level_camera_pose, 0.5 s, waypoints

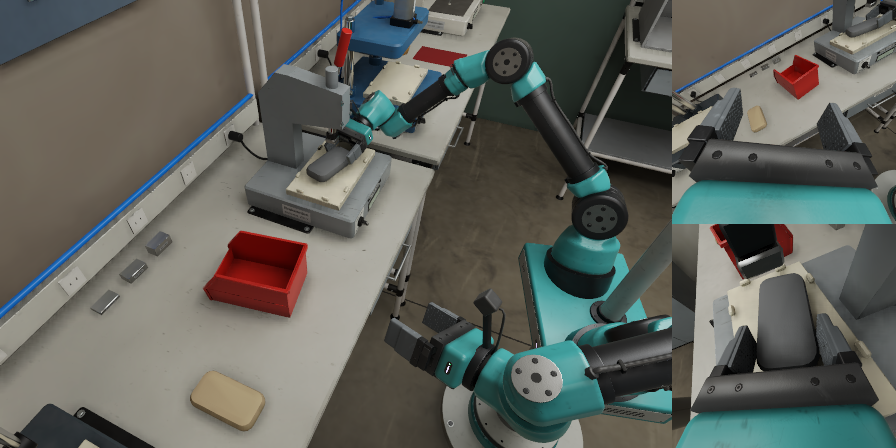R 10 775 1030, -60 35 -72, -76 1 65, 74. L 120 581 341, -70 17 69, 68 47 57, 94. Camera 910, 0 72 69, 100 0 0
R502694507440535428424501565074 L530645335430517569568547557094

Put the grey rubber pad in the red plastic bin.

R505688510439534429425500566062
